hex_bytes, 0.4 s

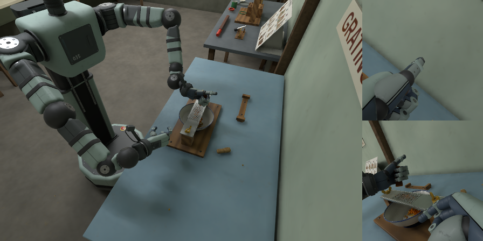R -69 627 508, 1 36 93, 100 0 -1, 25, tips 13 13 104, 13 66 105, 5 37 62, -9 34 55. L 115 583 591, 24 9 -97, -96 -13 -25, 0, tips 55 -80 67, 19 -35 49, 4 -33 45, -10 -31 40. Base. Camera 751, 1 75 66, 100 -1 0

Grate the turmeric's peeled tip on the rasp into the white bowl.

804802806800800800AFB8008008008008008008008008008008008007808418777EB7DC804FFF800800800800800800800800800800800800800800800
